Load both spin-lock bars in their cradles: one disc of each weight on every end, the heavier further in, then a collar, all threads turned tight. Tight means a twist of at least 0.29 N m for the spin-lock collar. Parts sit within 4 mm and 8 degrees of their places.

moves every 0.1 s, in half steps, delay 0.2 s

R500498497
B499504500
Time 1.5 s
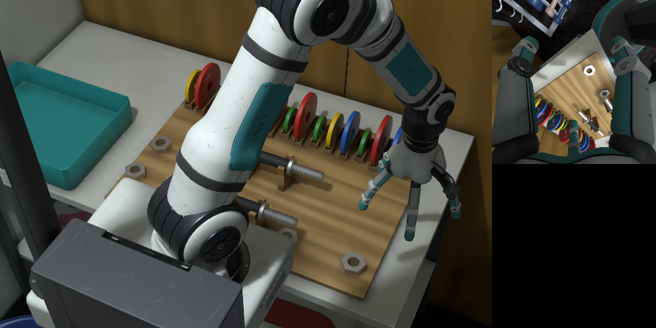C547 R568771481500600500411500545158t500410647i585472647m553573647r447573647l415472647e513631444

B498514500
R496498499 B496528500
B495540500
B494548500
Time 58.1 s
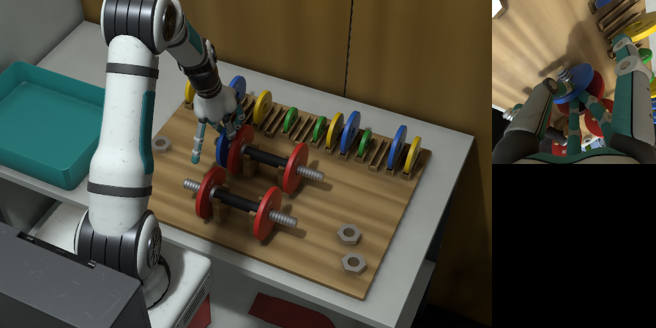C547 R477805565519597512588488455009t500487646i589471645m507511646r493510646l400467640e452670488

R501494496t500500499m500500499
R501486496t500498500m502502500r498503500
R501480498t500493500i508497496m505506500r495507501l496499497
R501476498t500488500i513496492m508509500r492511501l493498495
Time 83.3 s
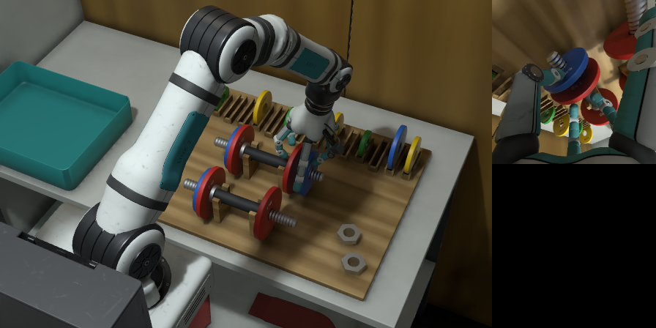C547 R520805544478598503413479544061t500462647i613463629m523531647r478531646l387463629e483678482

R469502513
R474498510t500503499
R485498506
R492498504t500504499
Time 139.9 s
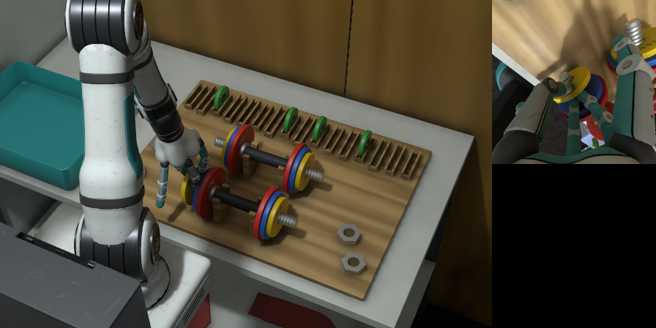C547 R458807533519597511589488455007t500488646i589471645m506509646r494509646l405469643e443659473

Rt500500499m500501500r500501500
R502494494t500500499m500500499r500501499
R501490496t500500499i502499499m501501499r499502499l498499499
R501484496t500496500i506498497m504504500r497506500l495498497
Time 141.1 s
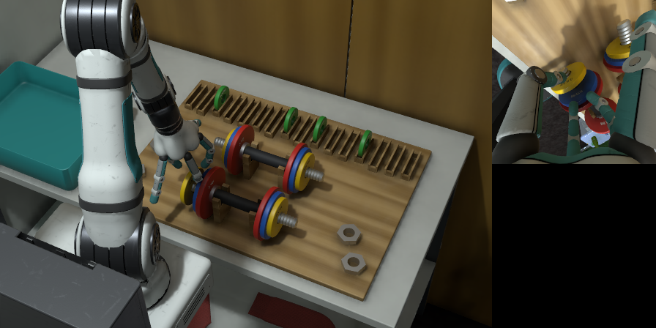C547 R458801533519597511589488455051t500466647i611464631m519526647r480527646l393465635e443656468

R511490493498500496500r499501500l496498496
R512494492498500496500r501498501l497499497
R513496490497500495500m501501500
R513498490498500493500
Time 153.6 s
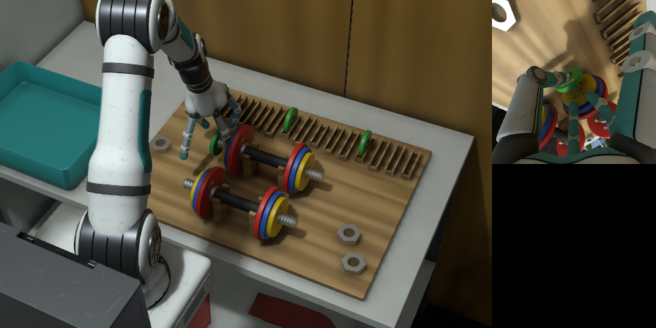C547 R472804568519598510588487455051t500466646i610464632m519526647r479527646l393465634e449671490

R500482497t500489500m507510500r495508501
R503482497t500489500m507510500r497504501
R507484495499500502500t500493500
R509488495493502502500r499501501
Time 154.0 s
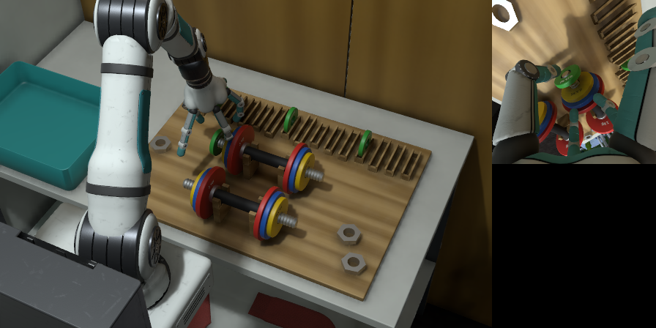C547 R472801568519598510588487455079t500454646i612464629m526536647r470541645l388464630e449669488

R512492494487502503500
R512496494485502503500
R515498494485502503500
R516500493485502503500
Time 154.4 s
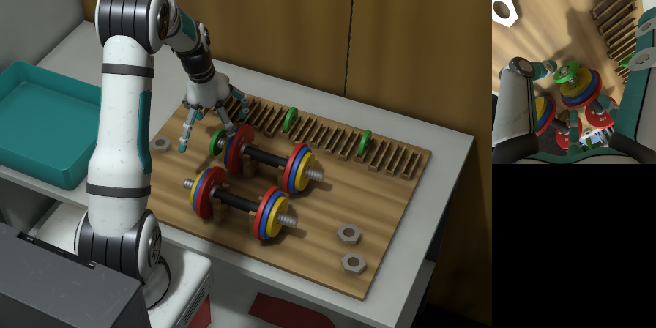C547 R474798567518598505588486455094t500445646i612464629m532544647r468545647l388464629e450669488

R515500491485502503500
R515500491485502503500
R513500493486504501500
R513504493486504501500
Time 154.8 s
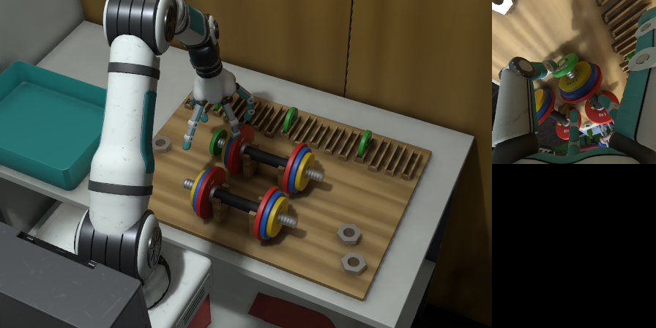C547 R477798566516599493588483456094t500445646i612464629m532544647r468545647l388464629e452673491

R511510493487502503500
R508528494
R507544495
R513538490
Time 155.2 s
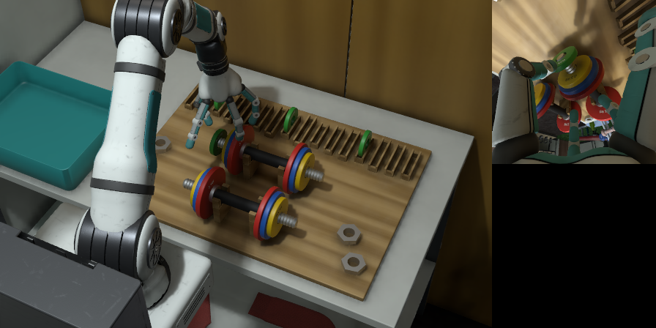C547 R479799565514598484587480455094t500445646i612464629m532544647r468545647l388464629e454677495

R523518488
R532504482
R535500479t500501500
R525498485
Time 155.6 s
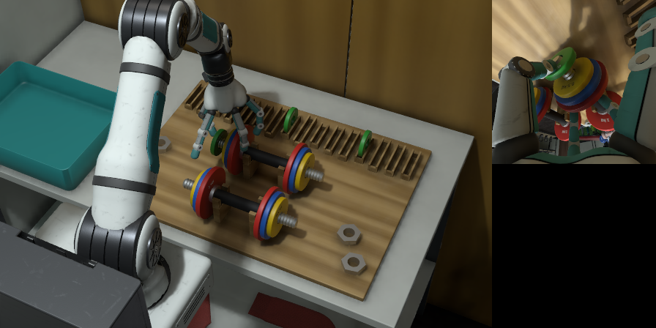C547 R481807563513597482587480456094t500445646i612464629m532544647r468545647l388464629e456681498

R516498490
R509498495t500502500
R507498495
Rt500505500
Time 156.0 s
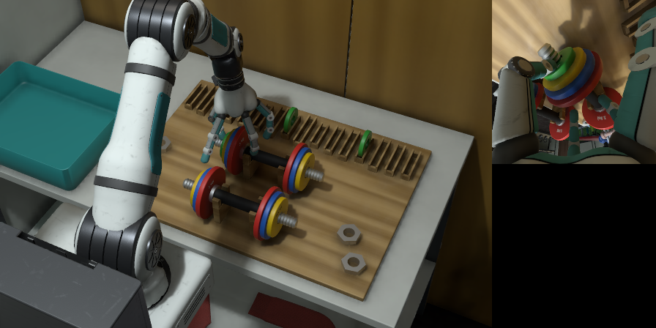C547 R487807560513597482587480456095t500443647i612464629m532544647r468545647l388464629e458680496

Rt500506500
Rt500507500
Rt500508500
hold
R496496499t500509500
R489490501t500510499
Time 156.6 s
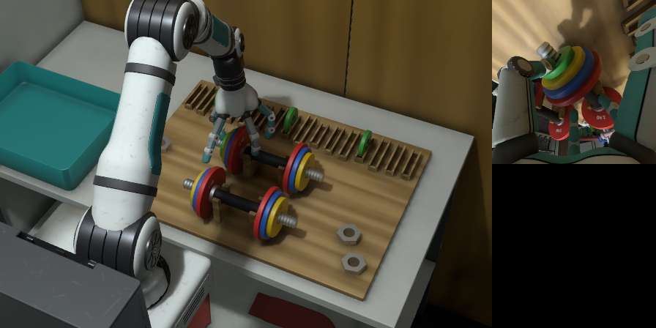C547 R488807560513598482587480456096t500442647i612464629m532544647r468545647l388464629e459680496

R489480501503500497500
R492470501505498497500
R496454499509498495500
R499448502513498493500t500504500m499499500r501498500
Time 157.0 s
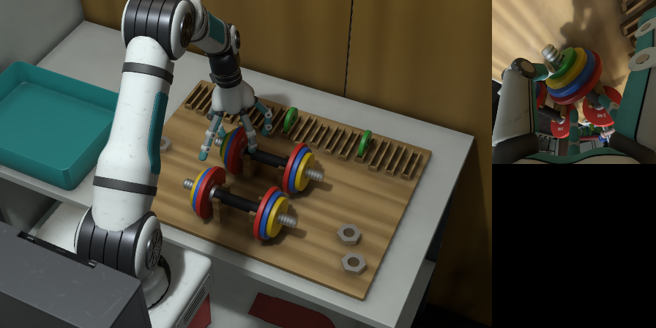C547 R486805561514598483587480456091t500449646i612464629m532544647r468545647l388464629e457679496

R493466528515498497500t500504501m497496500r503496500
R485492557512498502500t500506501m495493500r505493500
R480506582512498504500t500507500m494491500r506491500
R477506595515498504500t500509500m493490500r507491500
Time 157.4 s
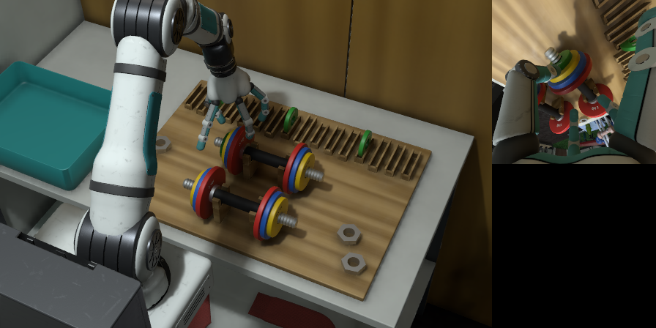C547 R485797566517598493587481455084t500454647i612464629m530542647r469542647l388464629e455673491

R477504598516498505500t500510500m493490500r507491500
R476506599516498505500t500511500m493491500r507491500
R477510598519500505500t500511500m493491500r507490500
R476514596521500506500t500511500m493491500r507490500
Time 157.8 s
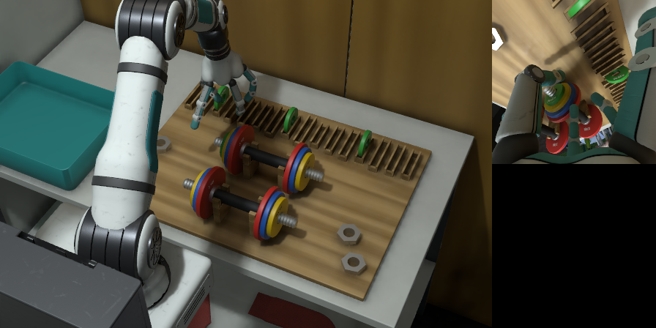C547 R480799587514599503588489455058t500466647i612464629m522531647r477532647l388464629e454681499

R476522594519498508500t500505500m493490500r507490500
R479532586516498505500t500506500m497495500r504495500
R487540564m497495499r504495499
R491540539t500504498m498497498r503496498
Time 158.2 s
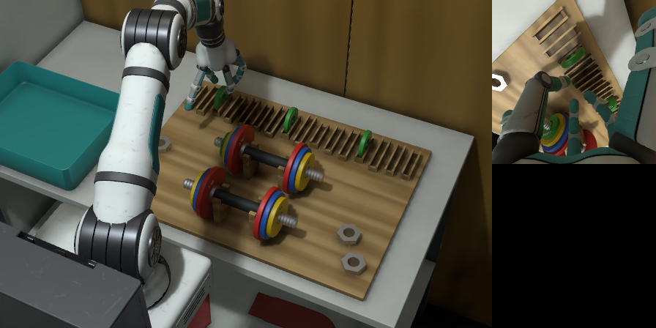C547 R474803609510598515589498455033t500477647i612464629m514520647r485520647l388464629e453694508

R496528517t500511494i497501503m493491495r507490495l504501503
R500514503t500500501i501500500m499498500r501498500l500499500
R500506497t500504499i499500501m498498499r502497499l501500501
Rt500508496i494502505m496494497r504494496l504501504
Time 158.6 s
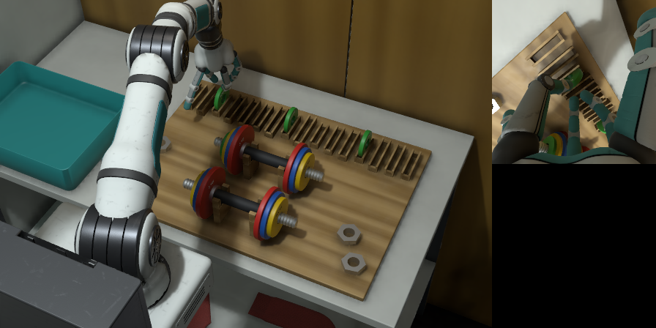C547 R472811617509598517589500455016t500486643i611464630m510514644r491513644l389464631e453707513

Rt500496501i501500499m501502502r498502501l499500499
Rt500493503
hold
Rl496499496
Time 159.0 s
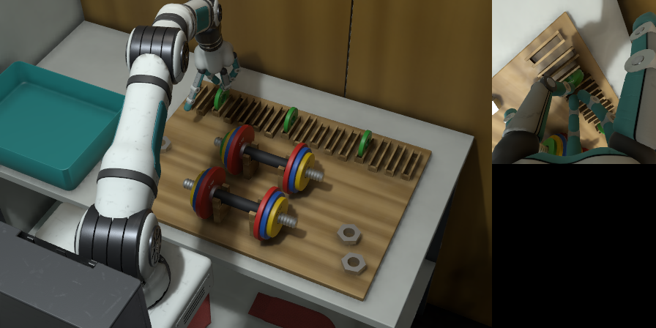C547 R472812617509598518589500455010t500489643i609465632m508511644r492511643l390464632e453707514

R503500497l496499496
R503510497502500501500
R501522496t500501500m499498500r501500500l497499497
R501528496t500505500m497496500r502497500
R501524496m497496500
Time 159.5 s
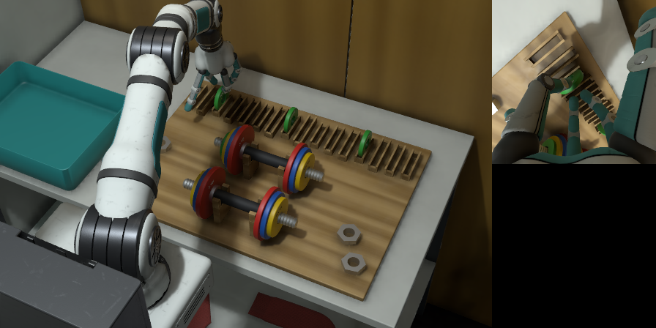C547 R472812617509598518589500455022t500481646i613464629m511515647r489515646l390464632e453708514

R501514496t500505500m497495499r502497500
Rt500505500m497495499r503497500
Rt500501500m498497500r503497500
Rt500499500m500500499r503496501
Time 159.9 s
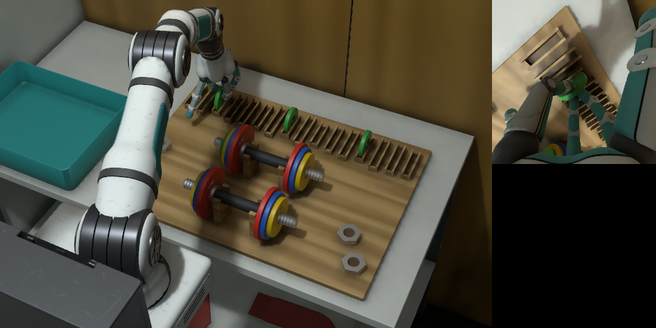C547 R472818617509598518589501455014t500486647i613464629m508512647r490513646l390464632e453710515

Rm500500499r501498500
Rt500513493i498500502m494491494r505493494l499499499
R500496497t500524485i494501505m488483488r510486488l502500501
R500482497t500530478m484478482r514480482l505501504
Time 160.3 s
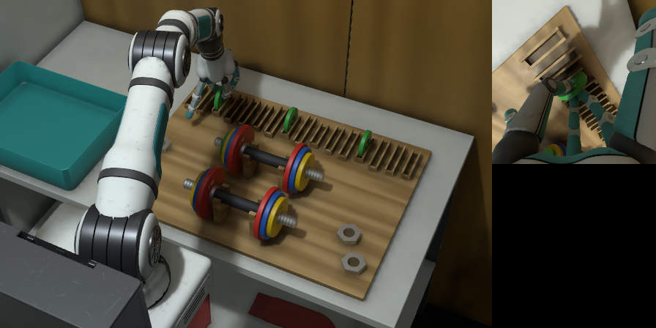C547 R473818617509598518589501455012t500485647i613464629m508511647r493511648l390464632e453710515

R500468497t500528479i494502505l506502505
R499458494t500527480i494502505m486478482l506502505
R497458485i494502505l506502505
R490462458i494502504l506502504
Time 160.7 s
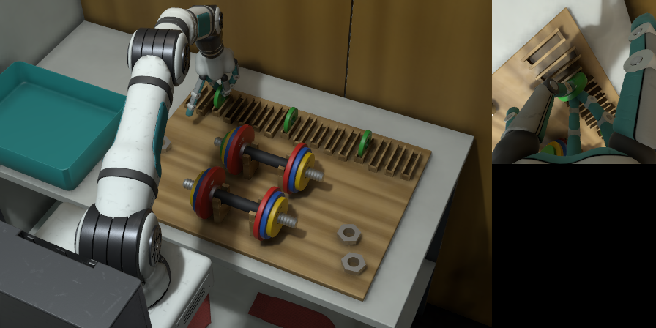C547 R472816617509598518589501455007t500489646i608465633m506510646r494510646l393465634e453708514

R483476429i494502504m487478482r513480483
R476484406i494502504
R472490395497500500500i493502504l504502502
R472492392496500502500l505502503
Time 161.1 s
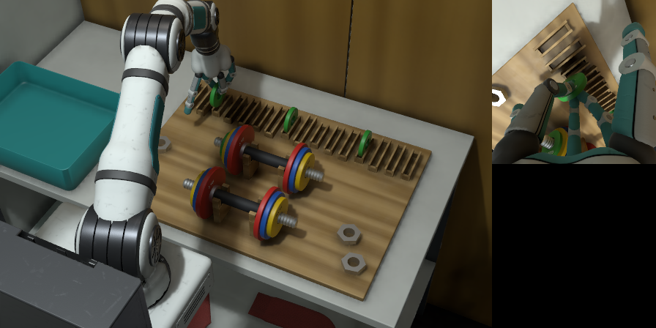C547 R470809608509598519589501455007t500489646i600467640m506510646r494510646l401468640e452696509

R472496392
R473496390i497502502m487477482l505502502
R472496389496500502500
R470496391
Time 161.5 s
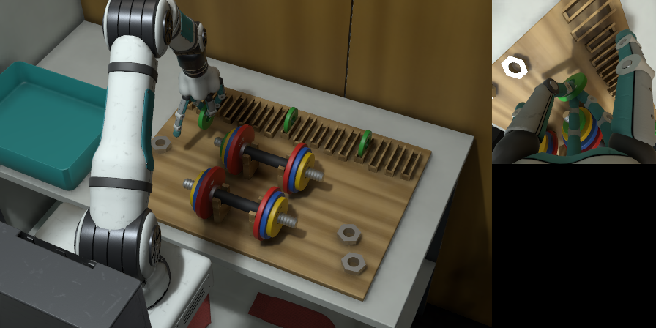C547 R463808586508598518589501455007t500489646i593469643m506510646r494510646l406469643e449679498

R470498391m488477482l502500501
R472498392496500502500
R473500393
R476502403
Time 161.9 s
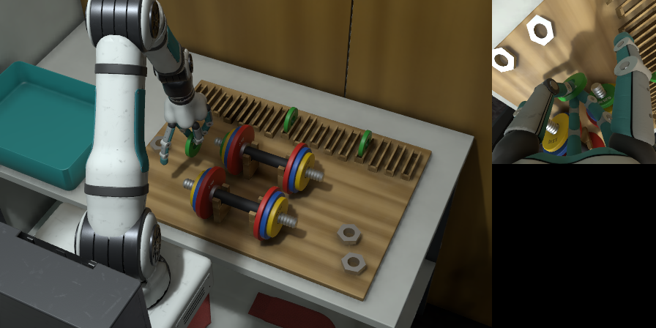C547 R457808562508598517589501455007t500489646i591471645m506510646r494510646l410471644e446668486

R480502417497500500500
R487502443
R494502467
R497502482
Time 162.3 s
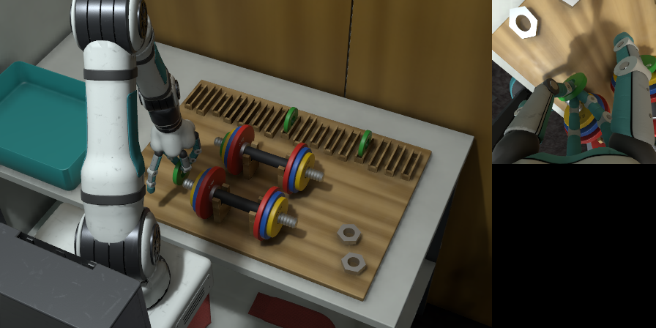C547 R452808543507599515589501455007t500489646i591471645m506509646r494510646l411471645e443661477

R499502492
hold
hold
hold
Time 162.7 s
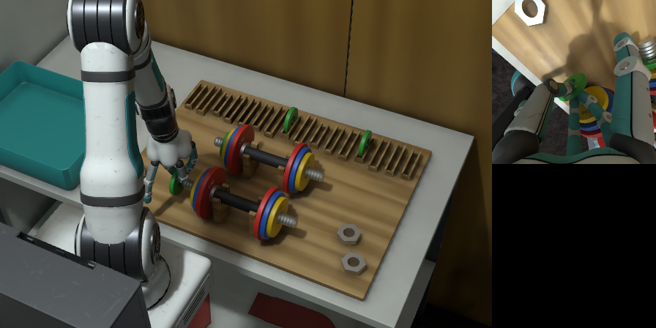C547 R450810537507599514589500455007t500489646i591471645m506509646r494510646l411471645e443660475

R508496496
R515498497
R517498495t500526480m488476481r512480483
R516496493
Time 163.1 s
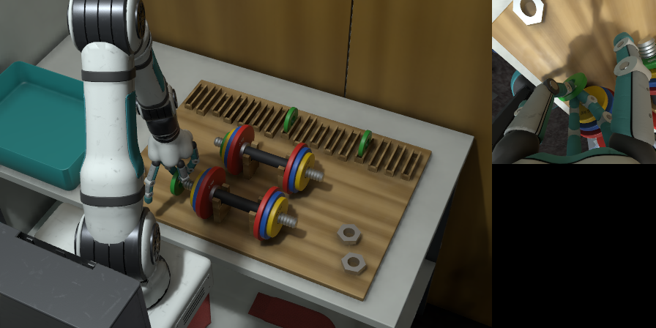C547 R451810537507599514589500455007t500489646i591471645m506509646r494510646l411471645e443660476

R513496490500500497500
R509496492498500496500
R507498495495500491500
R505498497493500487500
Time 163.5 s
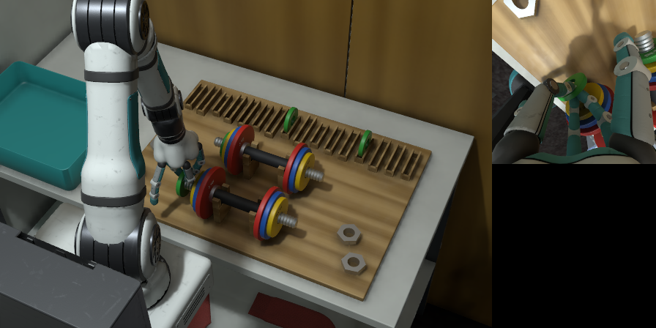C547 R454810535508599514589499455007t500489646i591471645m506509646r494509645l411471645e444660475

R504498495493500487500
R504496495496500489500
hold
R503496497
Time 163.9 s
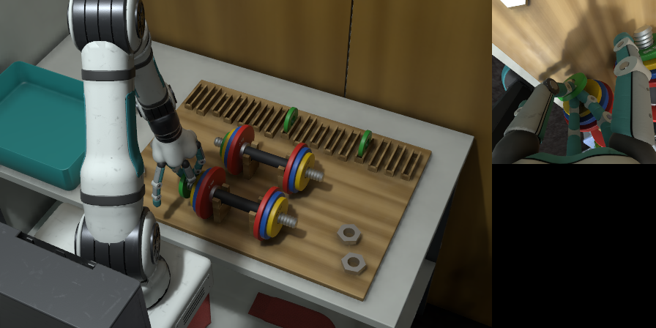C547 R455810535516598509589490455007t500488646i591471645m506509646r494509645l411471645e443661477

Rm489476481r511480484
hold
R503498497t500521486m490482487r509485489
Rt500507496m497493496r503495497
R501500496t500499500m501500500r500501500
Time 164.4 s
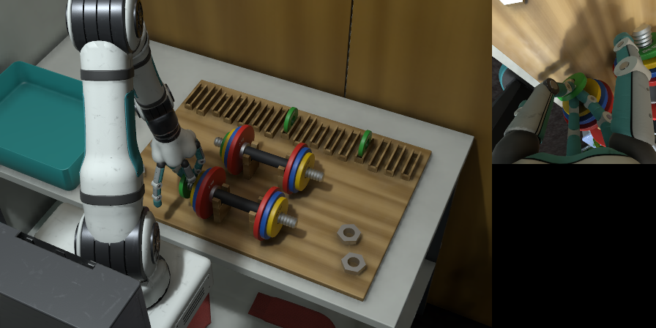C547 R455810535518598509589488455007t500488646i591471645m506509646r493509645l411471645e442661477

Rm500501500r500501500
Rm500501500
R503496497t500500499m500501499r499502499
R503490497t500498499m501502499r498503499
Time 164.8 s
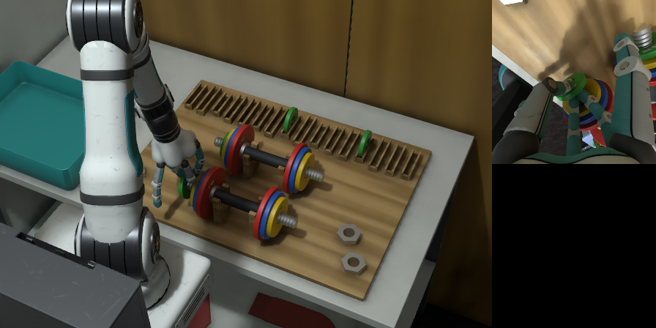C547 R455810535518598509589488455010t500485647i591471645m507510646r493509646l411471645e442661477

R503484497t500494499i507497496m504505500r495508500l492498496
R501482496t500490499i512496492m507509500r492513501l487496492
R501484496t500489500i516495489m508510501r489517502l487496492
R500484497t500489501i514495489m508510501r489517502l487496491
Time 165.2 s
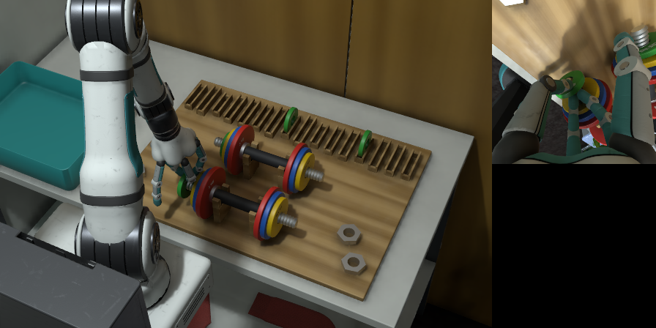C547 R455808535518598509589488455015t500483646i592470644m508513646r491511644l409470644e442660476

R501484498t500490501i510496492m508510501r488519501l490497493
R503484497t500490500i506498495m507510500r488520500l492498494
R504482495t500489500m507510500r487523500l494498495
R503482497t500489500i501500499m507509500r488522500
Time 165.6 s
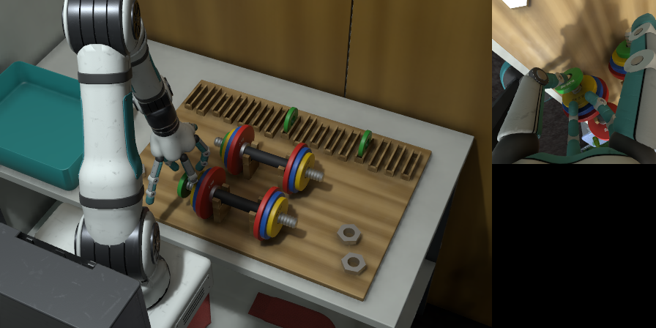C547 R455805535518598509589488455046t500469647i609464632m517524647r480524644l393465634e442659473

R503484497t500489500m507509500r492514501
R503484497t500489500m507509500r494510501
R503484497t500490500m506509500r499501502
R504484495t500494500r500499501
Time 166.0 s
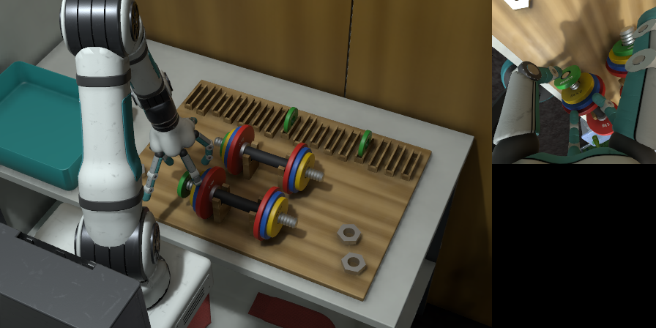C547 R455801535518598509589488455082t500455647i612464630m526536647r467547645l387463629e442657470

R508488494498500499500r503495501
R512490492498500496500
R512494492498500496500
R512498489498500496500
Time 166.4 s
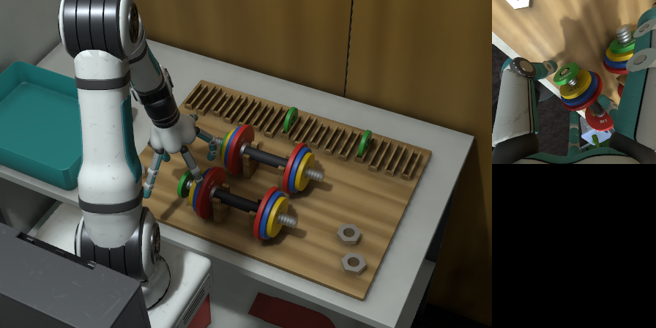C547 R456799534518598508589487455095t500446647i612464630m531544647r466547646l387463629e442656467

R513500490498500496500
R513500490498500496500
R513500490498500496500
R513502490498500496500
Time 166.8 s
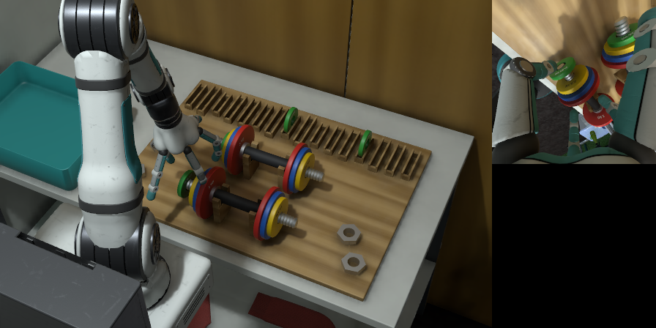C547 R459798533521597507588484456094t500446647i612464630m532544647r468545647l387463629e442656467

R513506490498500496500
R510512490
R505530494
R505544494
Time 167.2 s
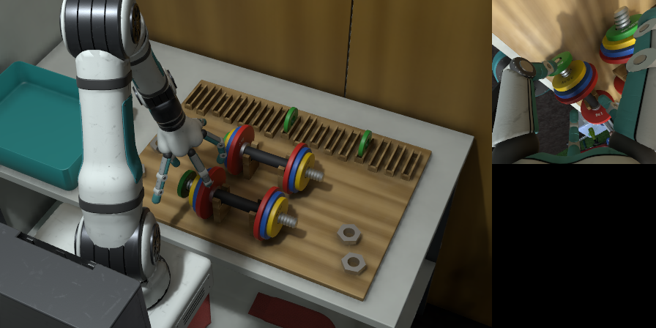C547 R461799531524597505588481456094t500446647i612464630m532544647r468545647l387463629e443656468

R515534491
R524516486501500498500
R531504481
R534500481
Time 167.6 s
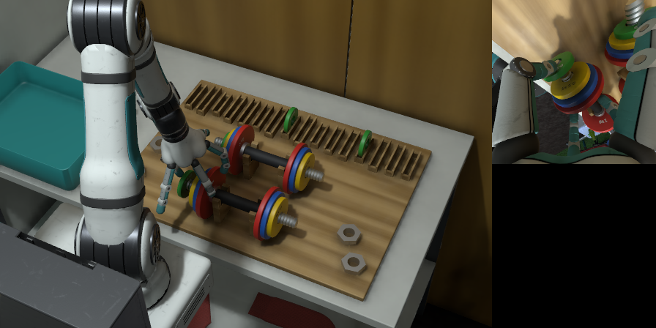C547 R463806530525597505588480456094t500446647i612464630m532544647r468545647l387463629e444659473

R527498486500500500500
R516498490
R509498492
Rt500503500
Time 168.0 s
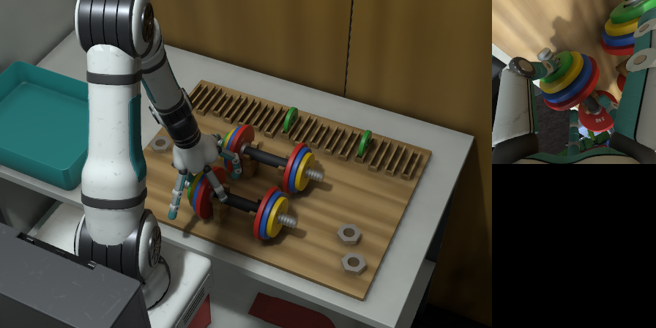C547 R470807527525597506587480456095t500444647i612464630m532544647r468545647l387463629e446659473

hold
Rt500505500
Rt500506499
Rt500507499
hold
R498494499t500508500
R493490499
R490480500t500508499
